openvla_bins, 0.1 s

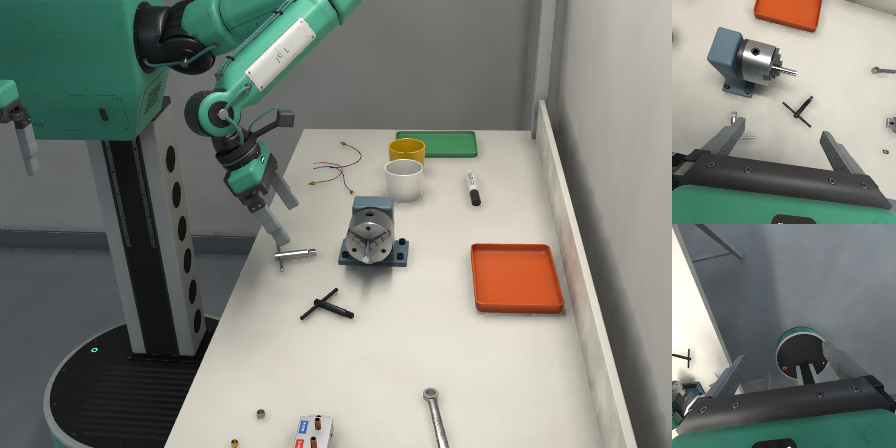R -495 -86 1123, 5 87 49, -99 -3 14, 110. L -81 -9 1265, 51 76 40, -6 49 -87, 110. Camera 756, -5 -87 -49

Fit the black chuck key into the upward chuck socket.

128 128 128 128 128 128 255 134 146 132 124 160 128 255
